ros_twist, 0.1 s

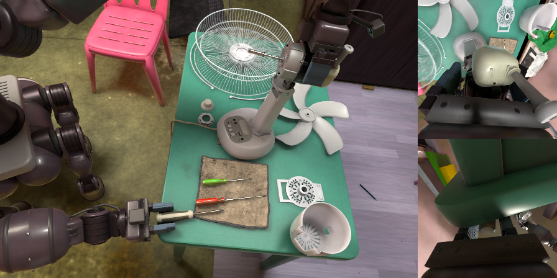R 616 419 755, 30 95 0, -95 30 0, 39. L 512 791 1048, 21 -14 -97, 79 -55 25, 94. Camera 788 368 1447, -42 30 -86, 43 90 10

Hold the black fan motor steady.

right_twist: {linear: {x: -0.001, y: 0.005, z: 0.000}, angular: {x: 0.00, y: 0.00, z: 0.00}}
right_gripper: {position: 0.000}
left_twist: {linear: {x: 0.000, y: 0.000, z: 0.000}, angular: {x: 0.00, y: 0.00, z: 0.00}}
left_gripper: {position: 0.054}
